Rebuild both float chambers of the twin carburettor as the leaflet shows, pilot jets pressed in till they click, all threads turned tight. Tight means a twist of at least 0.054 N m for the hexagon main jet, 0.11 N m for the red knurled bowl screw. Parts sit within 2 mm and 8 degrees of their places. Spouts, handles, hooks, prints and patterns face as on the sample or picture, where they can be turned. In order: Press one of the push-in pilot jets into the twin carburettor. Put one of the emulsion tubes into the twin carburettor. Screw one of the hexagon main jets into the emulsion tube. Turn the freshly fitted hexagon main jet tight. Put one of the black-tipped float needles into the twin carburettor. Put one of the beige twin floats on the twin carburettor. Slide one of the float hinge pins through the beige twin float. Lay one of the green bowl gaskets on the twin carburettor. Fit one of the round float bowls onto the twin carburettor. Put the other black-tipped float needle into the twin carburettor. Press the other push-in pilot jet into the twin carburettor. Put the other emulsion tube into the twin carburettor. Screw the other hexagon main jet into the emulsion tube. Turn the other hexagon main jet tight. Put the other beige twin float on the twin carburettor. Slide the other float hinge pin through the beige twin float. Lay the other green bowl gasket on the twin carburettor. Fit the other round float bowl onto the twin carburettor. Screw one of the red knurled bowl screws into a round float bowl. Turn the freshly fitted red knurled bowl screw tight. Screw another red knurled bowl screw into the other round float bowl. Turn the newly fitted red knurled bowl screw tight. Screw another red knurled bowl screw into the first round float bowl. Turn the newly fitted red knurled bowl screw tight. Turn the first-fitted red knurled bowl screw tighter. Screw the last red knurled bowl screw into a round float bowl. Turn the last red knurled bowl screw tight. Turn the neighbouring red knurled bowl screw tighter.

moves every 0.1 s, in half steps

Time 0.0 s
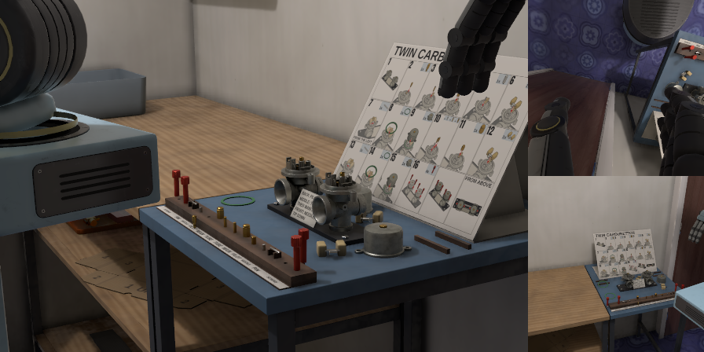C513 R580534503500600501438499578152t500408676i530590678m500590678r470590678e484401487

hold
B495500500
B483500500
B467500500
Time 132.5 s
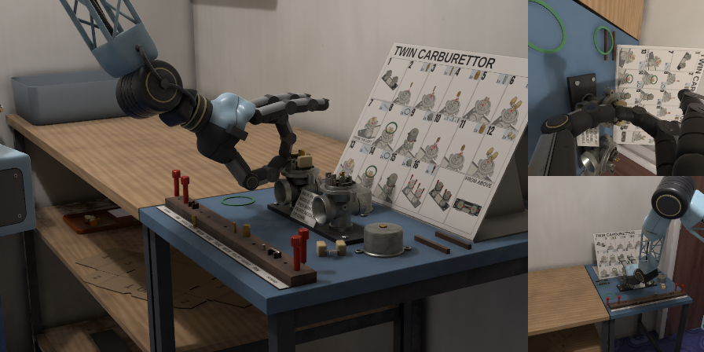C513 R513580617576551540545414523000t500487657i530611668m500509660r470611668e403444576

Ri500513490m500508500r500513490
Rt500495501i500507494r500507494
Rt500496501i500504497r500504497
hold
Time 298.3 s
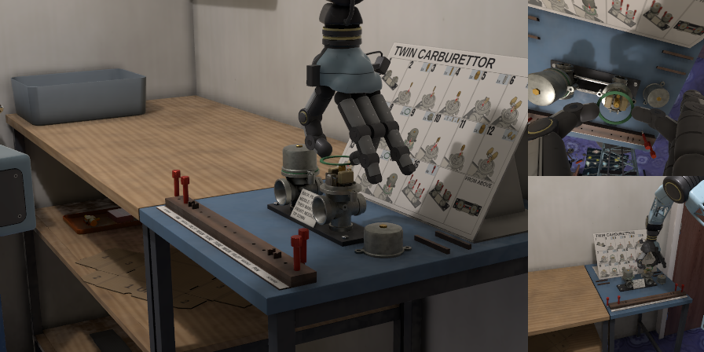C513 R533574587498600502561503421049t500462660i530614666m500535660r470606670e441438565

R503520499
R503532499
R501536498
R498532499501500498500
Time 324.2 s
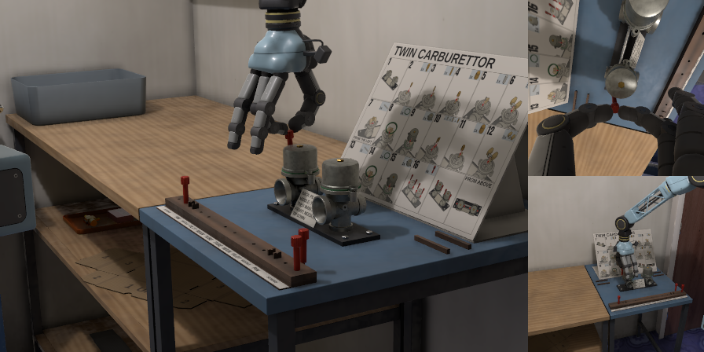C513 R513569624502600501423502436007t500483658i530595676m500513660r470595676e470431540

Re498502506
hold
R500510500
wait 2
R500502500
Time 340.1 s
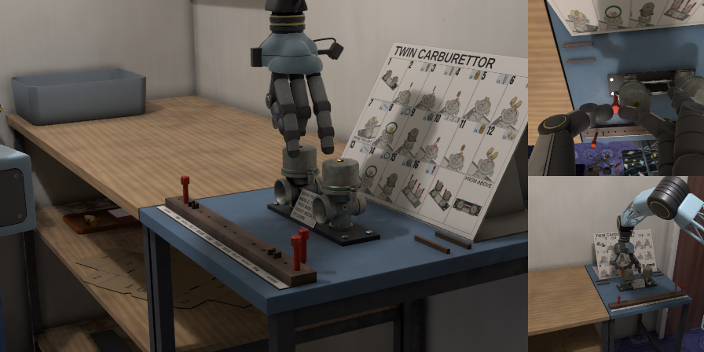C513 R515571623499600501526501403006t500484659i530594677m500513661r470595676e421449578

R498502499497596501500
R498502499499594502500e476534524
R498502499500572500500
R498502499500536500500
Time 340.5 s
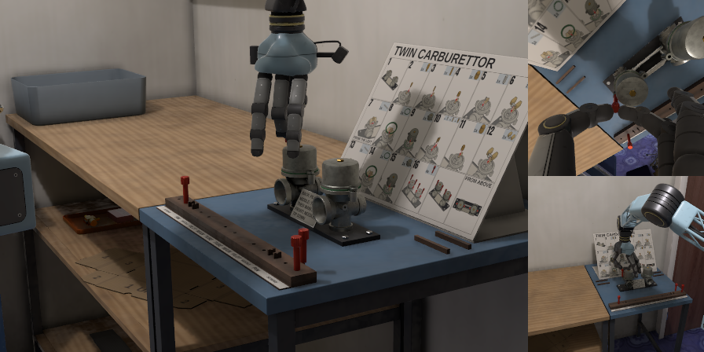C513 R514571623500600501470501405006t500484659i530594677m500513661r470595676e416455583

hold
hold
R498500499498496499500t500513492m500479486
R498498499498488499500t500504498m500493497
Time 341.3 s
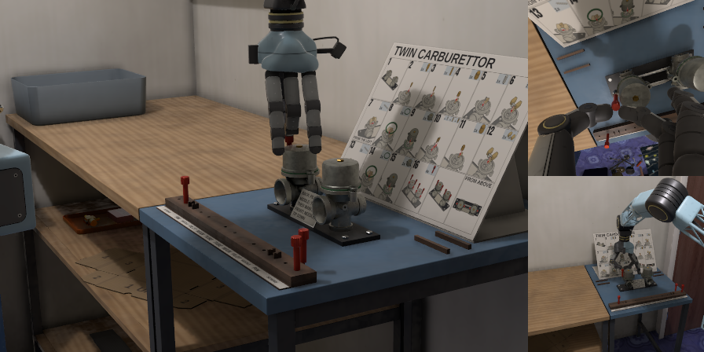C513 R514570624499600500521500402008t500483659i530594677m500514661r470595676e418451580

R500500500500400500500t500497499i500513493m500504499r500512494
R501498498500402500500i500517491m500503499r500520489e526470477
R501498498500402500500t500499499i500517490r500520488
R500500500500402500500i500516489r500516489
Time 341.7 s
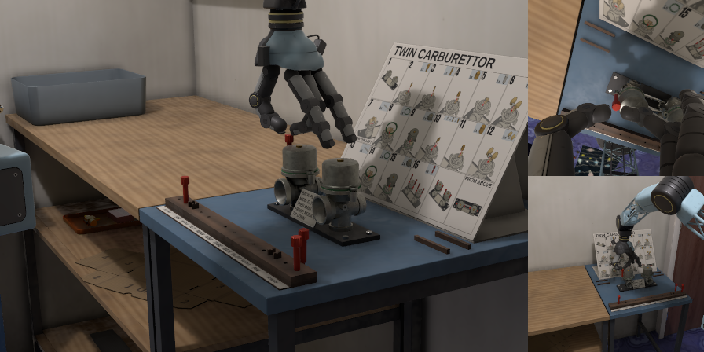C513 R514570623499600500573500431013t500481658i530609669m500517660r470612667e424445576

R500500500500402500500i500514490r500512491e529476476
R500498500502402501500i500511492r500508493
R500500500500400500500i500506495r500505496
R501498498500400500500e531478474
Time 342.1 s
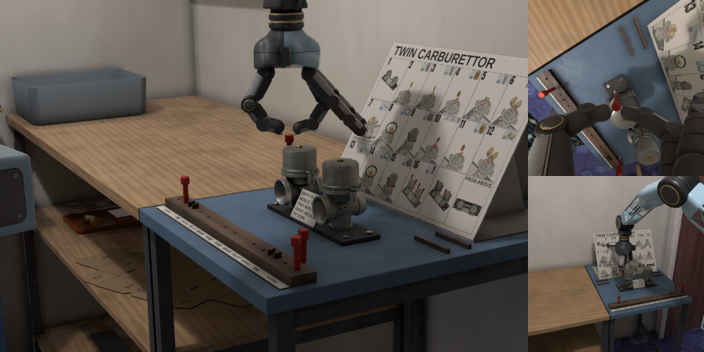C513 R514570624499600500600501503013t500481658i530623659m500517660r470622660e430440570

R500500500500398500500i500502498r500504496
R500498500500398500500r500502498
R500500500500398500500
R501500498500400500500r500503497e533482475
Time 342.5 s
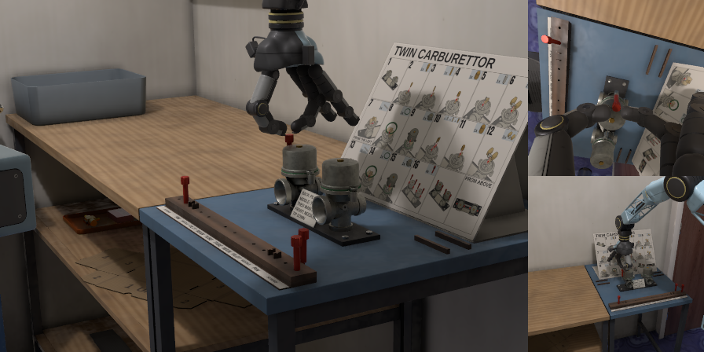C513 R514570624500600500574500567013t500481658i530623659m500517660r470622659e437436565

R498500499500398500500
R500500500500398500500
R500500500500398500500e534490473
R501498498500398500500
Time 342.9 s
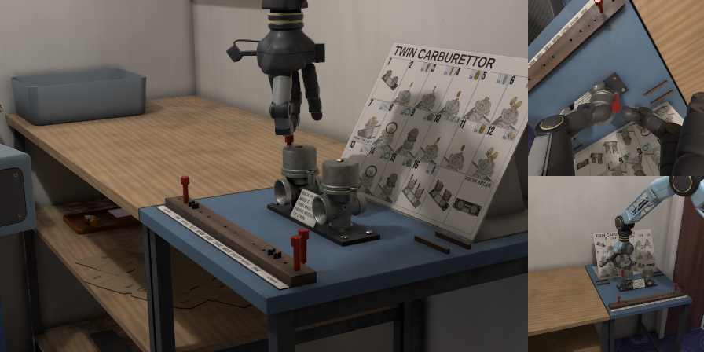C513 R514570624500600500512500599013t500481658i530623659m500517660r470622659e444433560

R498498499500398500500
R500498500500398500500
R502500501500396500500e537494476
R500500500500394500500
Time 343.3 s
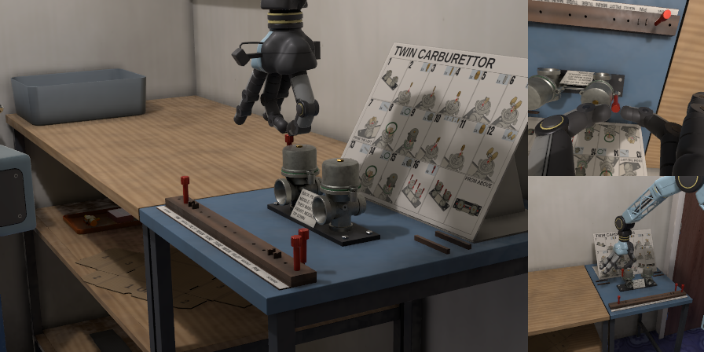C513 R514570624500600500443500582013t500481658i530623659m500517660r470622659e451431554

R500500500500394500500
R501500498499394502500
R500500500499394502500e535502476
R500502500500394500500
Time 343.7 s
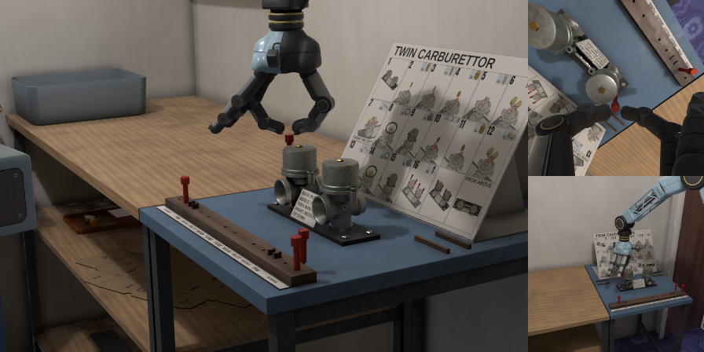C513 R514570624499600500405499531013t500481658i530623659m500517660r470622659e459431549

R500506500500394500500
R501508498500402500500
R503506499500438500500
hold
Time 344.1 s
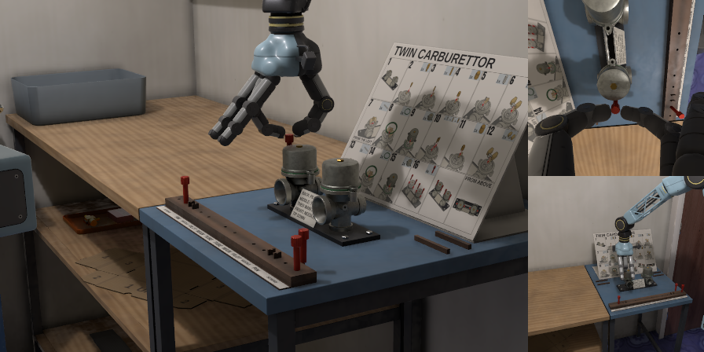C513 R514571624499600500406499467013t500481658i530623659m500517660r470622659e466432544

R497498501
hold
Ri500502498r500502498
R500500500500502500500t500504500m500496500
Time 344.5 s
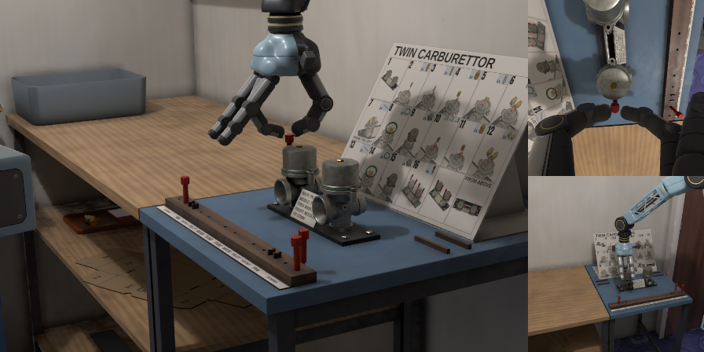C513 R513571624499600500406499467013t500481658i530623659m500517660r470622659e466432544

R500500500500504500500t500505500m500495500
R501500498500514500500t500505500m500495500r500503497
R501500498500528500500t500499500m500495500
R499500497500552500500t500503498m500494497r500503497
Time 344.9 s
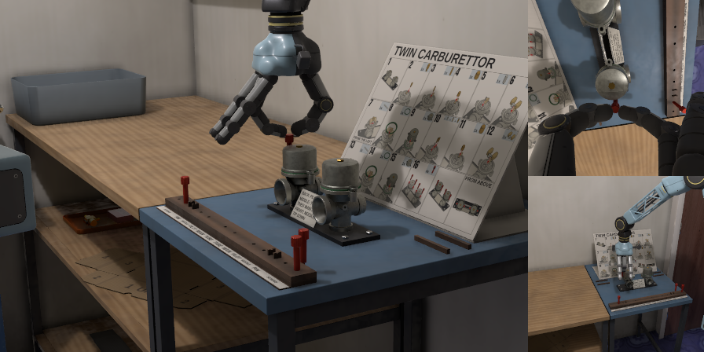C513 R513571624499600500402499480007t500483659i530622660m500513661r470621660e465432545

R498502499500580500500t500509494i500499500m500485491r500500499
R500502500500598500500t500516489i500496504m500477483r500496503e462498528
R501500498500604500500t500518488i500493506m500474481r500494505
R501500498500604500500t500519488i500493505m500473481r500494504
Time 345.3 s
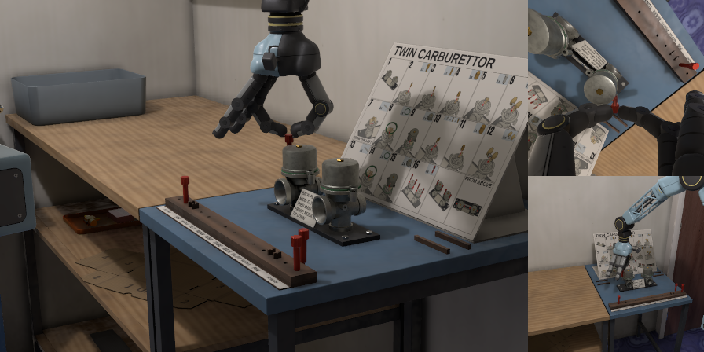C513 R513571624499600500407499537006t500483658i530617664m500513660r470614666e458431550

R501500498500604500500i500493505r500496503
R499500497500604500500i500493505r500496502e461504529
R499502497500602500500i500493505r500495503
R499502497500602500500
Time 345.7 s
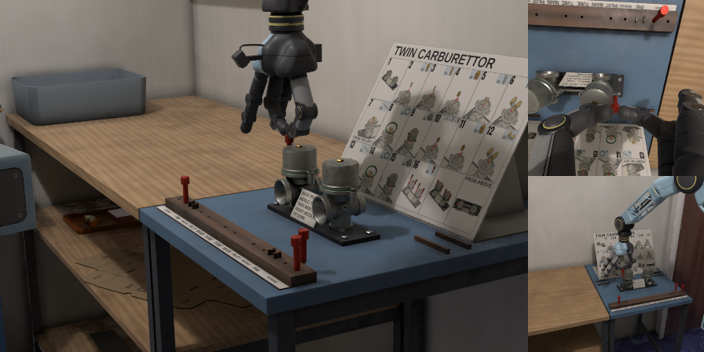C513 R514571624499600500462500593006t500484659i530608671m500513661r470607670e451432555

R499502496500604500500i500498501m500472480r500494504e462508528
R499502496500604500500i500501499r500494503
R499502496500604500500
R499502496500604500500e461512529
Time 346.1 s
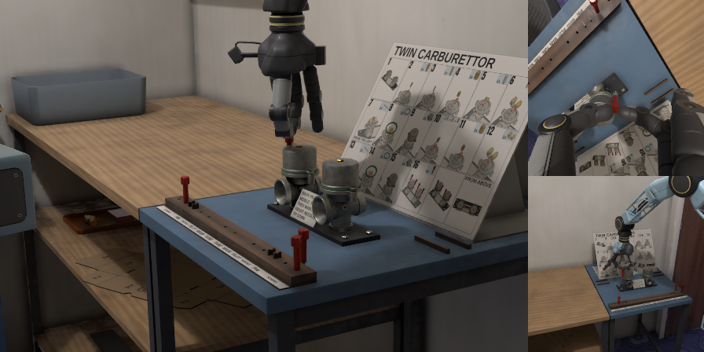C513 R514571624499600500533500594006t500484659i530603673m500514661r470601674e444434560

R497502497500604500500r500496502
R497502497500604500500
R497502497500602500500r500495502
R497502497499602502500e461522529
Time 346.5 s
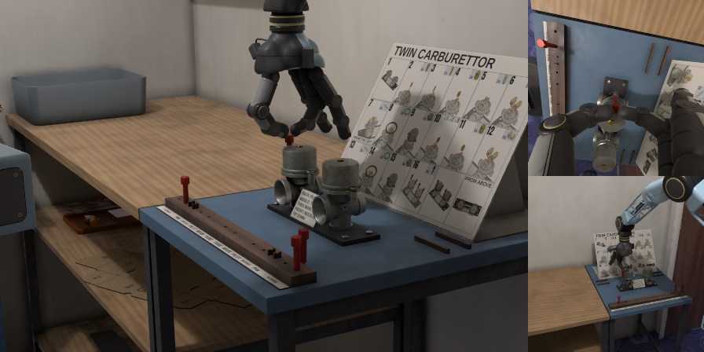C513 R514571624499600500587500549006t500484659i530603673m500514661r470596676e437436566

R497502497499602502500
R497502497500602500500
R497502497498600499500
R497502497497598501500
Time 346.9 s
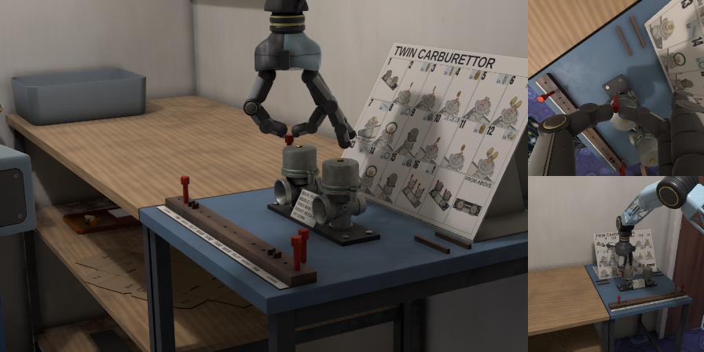C513 R514571624499600500598501481006t500484659i530603673m500513661r470595676e430441571

R497502497499598502500e465528529
R497502497500600500500
R496502499498600499500
R496502499497598501500
